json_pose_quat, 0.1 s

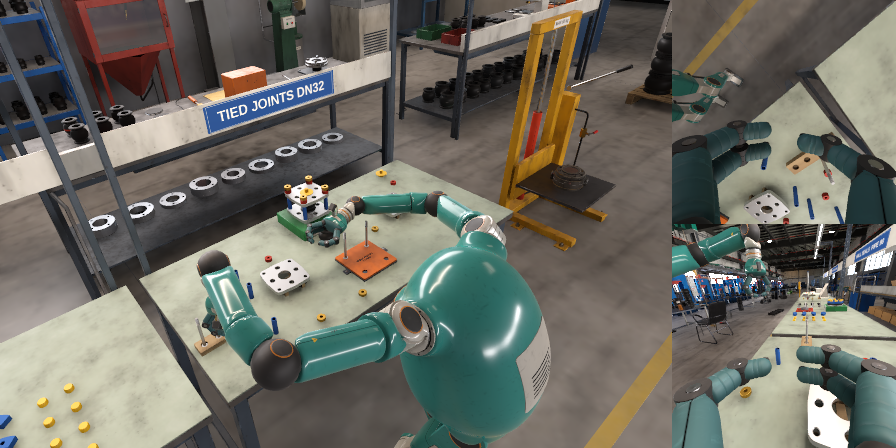R 541 -11 198, -2 100 -10, 100 2 -1, 24, tips 0 -21 129, 12 20 130, -12 20 130. L 423 438 228, 1 0 -100, 81 59 0, 24, tips 0 22 129, 12 -20 130, -12 -20 131. Base. Camera -317 852 1111, 54 -62 -57, -77 -63 -5
{"right": {"position": [0.541, -0.011, 0.198], "rotation": [0.482, -0.519, -0.527, -0.469], "gripper": 0.024, "thumb": [0.000, -0.021, 0.129], "index": [0.012, 0.020, 0.130], "middle": [-0.012, 0.020, 0.130]}, "left": {"position": [0.423, 0.438, 0.228], "rotation": [0.003, 0.453, 0.891, -0.001], "gripper": 0.024, "thumb": [0.000, 0.022, 0.129], "index": [0.012, -0.020, 0.130], "middle": [-0.012, -0.020, 0.131]}, "base": [0.000, 0.000, 0.000]}

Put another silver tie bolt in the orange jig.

{"right": {"position": [0.541, -0.011, 0.197]}, "left": {"position": [0.423, 0.438, 0.227], "gripper": 0.025, "thumb": [0.000, 0.022, 0.130], "middle": [-0.012, -0.020, 0.130]}, "base": [0.004, 0.032, -0.012]}
